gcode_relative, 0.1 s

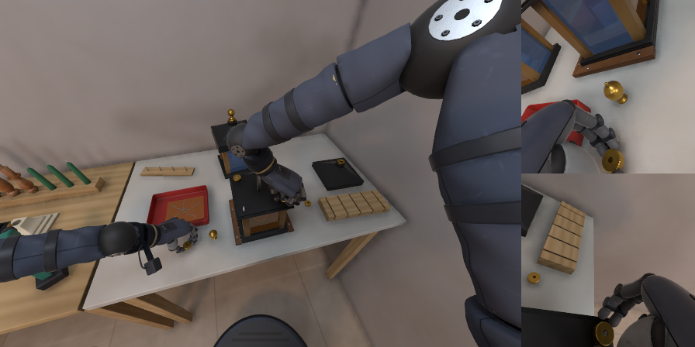R 443 -70 178, 0 0 -100, -19 -98 0, 29, tips 15 25 124, 24 69 125, 6 68 125, -10 42 59, -22 40 54. L 379 243 15, 0 1 -100, -78 63 1, 19, tips 15 -28 124, 24 -62 125, 6 -63 125, -10 -42 59, -21 -41 54. Base. Head 0 45. Camera 132 0 590, 71 0 -70, 0 -100 0

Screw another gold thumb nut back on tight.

T1 G91 G1 X0.4 Y-0.3 Z-0.2 A0.0 B0.0 C9.8 S29.9
T1 M100 (ring) 0.0 0.9 -0.1
T2 G91 G1 X0.0 Y0.0 Z0.0 A0.0 B0.0 C0.0 S4.2
